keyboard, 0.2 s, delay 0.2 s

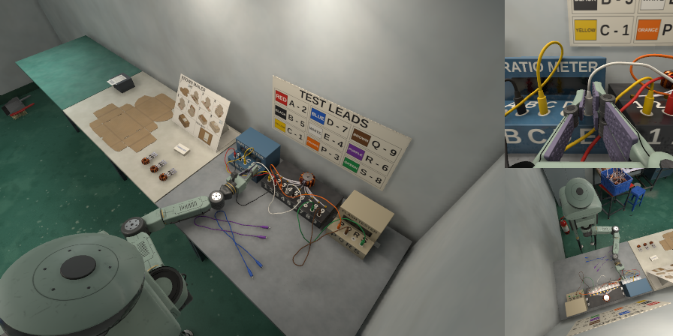R -41 1038 860, 68 -1 73, 73 1 -68, 10. Base. Camera 1122, -3 77 64, 100 4 0

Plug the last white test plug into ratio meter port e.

> r6 z11
